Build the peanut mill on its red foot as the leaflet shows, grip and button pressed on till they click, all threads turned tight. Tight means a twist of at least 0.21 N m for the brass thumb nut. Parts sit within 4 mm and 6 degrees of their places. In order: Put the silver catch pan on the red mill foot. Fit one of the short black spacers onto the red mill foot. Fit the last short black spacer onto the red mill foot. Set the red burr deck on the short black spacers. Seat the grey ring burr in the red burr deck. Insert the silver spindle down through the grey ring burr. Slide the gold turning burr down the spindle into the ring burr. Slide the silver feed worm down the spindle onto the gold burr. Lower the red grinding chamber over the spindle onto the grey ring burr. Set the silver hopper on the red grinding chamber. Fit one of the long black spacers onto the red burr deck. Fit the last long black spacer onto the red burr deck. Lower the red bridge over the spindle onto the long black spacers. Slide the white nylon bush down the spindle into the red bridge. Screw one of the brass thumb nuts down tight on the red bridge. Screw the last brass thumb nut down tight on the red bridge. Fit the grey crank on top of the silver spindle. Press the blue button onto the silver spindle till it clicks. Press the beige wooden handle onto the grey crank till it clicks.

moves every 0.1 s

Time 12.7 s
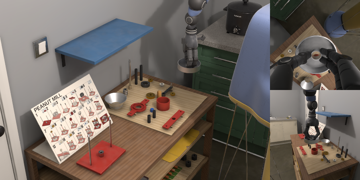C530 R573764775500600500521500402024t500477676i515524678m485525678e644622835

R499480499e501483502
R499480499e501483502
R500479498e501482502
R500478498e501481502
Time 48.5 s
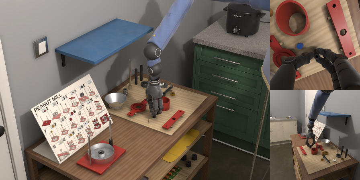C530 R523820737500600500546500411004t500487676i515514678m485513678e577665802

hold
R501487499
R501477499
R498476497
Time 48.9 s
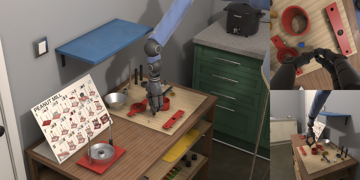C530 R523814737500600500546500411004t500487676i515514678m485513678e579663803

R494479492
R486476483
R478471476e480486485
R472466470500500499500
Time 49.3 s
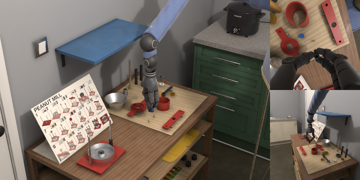C530 R517805731500600500546500411004t500487676i515514678m485513678e574658800

R469462465
R467462463i500492497
R466464463
R466466462e470485468
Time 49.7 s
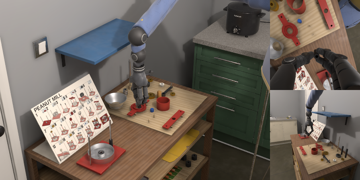C530 R501787713501600500546499411004t500487676i515513678m485513678e562652789

R465467461e470483466
R464469459500500500500
R465471459
R464472458
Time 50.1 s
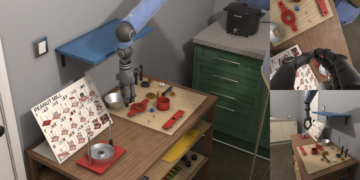C530 R485774695501600500546499411004t500487676i515513678m485513678e550645772

R464474457i500491496
R464477456t500507497e474491453
R465479455m500495498
R464481453
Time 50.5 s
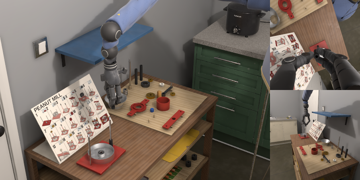C530 R468765676501600500546499411003t500487676i515513678m485513677e539641752

R464484453
R465488452t500508497
R466492451e481503436
R466496450
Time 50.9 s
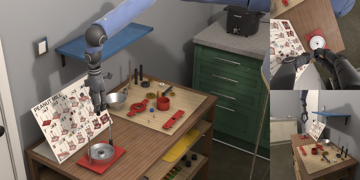C530 R452761655502600500546499411003t500487676i515513678m485512677e530641726

R467500450i500491496
R471506453
R476510459
R485512471
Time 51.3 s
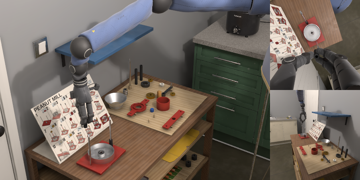C530 R440764635502600500546499411003t500487676i515513678m485512677e527646696

R492512483
R498507494
R501502499500500502500
hold
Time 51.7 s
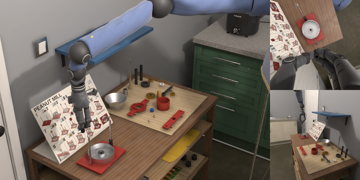C530 R438767633500600500546500411003t500487676i515513678m485512677e527650690

hold
R507501502
R513504505500501500500
R515504507
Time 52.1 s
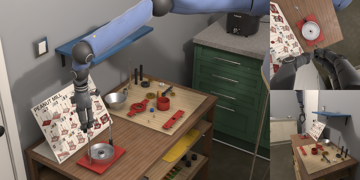C530 R442769634500600500545500411003t500487676i515513678m485512677e527650695

R513503506
R508501503500500499500
hold
hold
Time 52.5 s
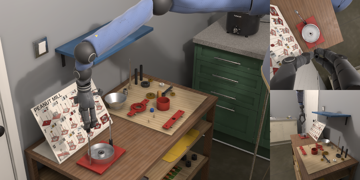C530 R444769636500600500545500411003t500487676i515513678m485512677e527650699

hold
hold
R502499499
R502501499
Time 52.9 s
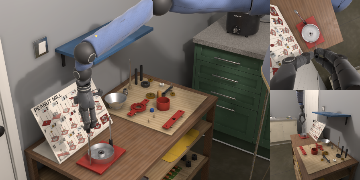C530 R444770636501600500545499411003t500487676i515513678m485512677e527650699

R502503499
R501503499
R501502499
R502502499
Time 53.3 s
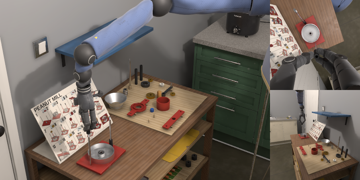C530 R444771636501600500545499411003t500487676i515513678m485512677e527651698

R502502499
R502502499
R501502499
R501502499
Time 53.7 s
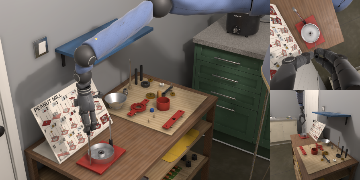C530 R444773636501600500545499411003t500487676i515513678m485512677e527652698

R502502499
Rt500507497i500490496m500496499
hold
hold
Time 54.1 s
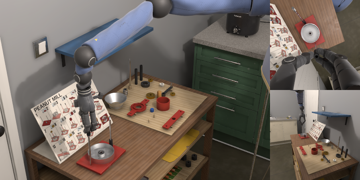C530 R444774636501600500545499411003t500487676i515513678m485512677e527653698

R501510499499500502500
R502523500498500504500
R503532500497500507500
R502534501495500510500
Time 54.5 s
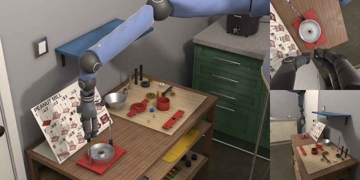C530 R444785635493600496545500411003t500487676i515513678m485512678e527658704

R503536501494500511500
R503535501494501512500
R503535500494501513500
R502535500494500512500
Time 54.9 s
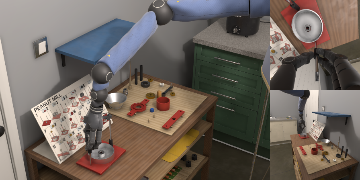C530 R445799636479597489545499411003t500487676i515513677m485513678e530669718

R501534500496500508500
R500532500498500504500e503523500
R500526499
R500519499
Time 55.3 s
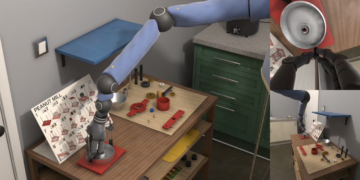C530 R445814636473595485545499411004t500487676i515513677m485513678e532679720

R500508499
R500502500
hold
hold
Rt500504499i500495498m500498499
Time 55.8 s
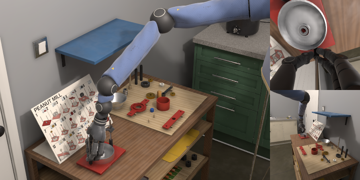C530 R445815636473595485545499411004t500487676i515513677m485513678e532680720

R500498500t500501500i500499500m500501500
Rt500498500i500501500m500502500
R500497499t500497500i500503500m500503500
R500487499t500496500i500504500m500503500
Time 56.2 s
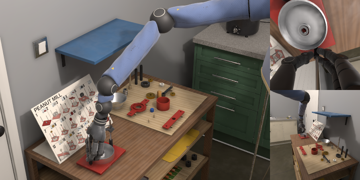C530 R445815636472595485545499411008t500485677i515515678m485516679e532680720

R501475499t500492500i500509500m500508499
R501463499501500499500t500492500i500509500
R500455498503500496500e494472492
R500450498505500490500i500501500m500502500e491467476
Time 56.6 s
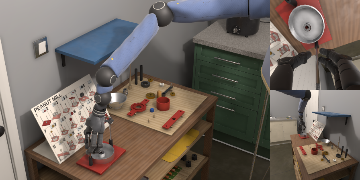C530 R445801636474596486545500411024t500477677i515524678m485523678e531671722

R499448497507500486500e490468461
R499451497508500485500e491472452
R500455497507500486500e493474450
R501465498506500489500e496482455
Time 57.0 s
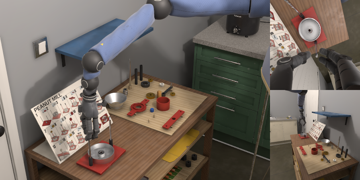C530 R444783636491599495545499411025t500476677i515523678m485523678e527657707

R501475499504500493500
R502488500503500496500
R501495500
hold
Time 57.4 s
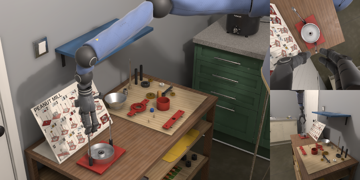C530 R444774636500600500545500411025t500476677i515523678m485523678e527653699

hold
hold
hold
hold
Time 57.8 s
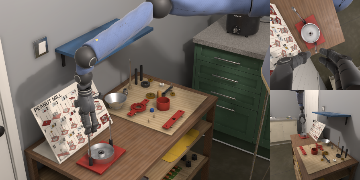C530 R444774636500600500545500411025t500476677i515523678m485523678e527653699

R502499499
hold
R502499499
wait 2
B497498502
B490493510
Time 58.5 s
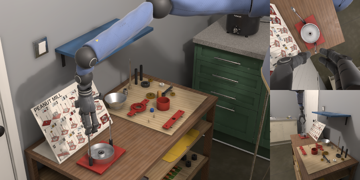C530 R445775635500600500545500411025t500476677i515523678m485523678e527653699

B480486521
B470479531
B462473539
B455467545
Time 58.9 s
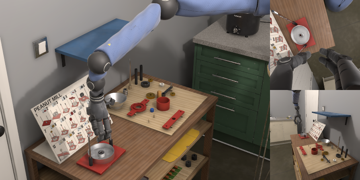C530 R461774620500600500554500416025t500476677i515523678m485523678e534653695

B451464549
B450463551
B451464550
B454467547
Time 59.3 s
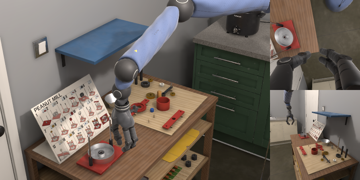C530 R488774603500600500567500425025t500476677i515523678m485523678e549653686

B460471542
B467476534
B476483524
B486491514
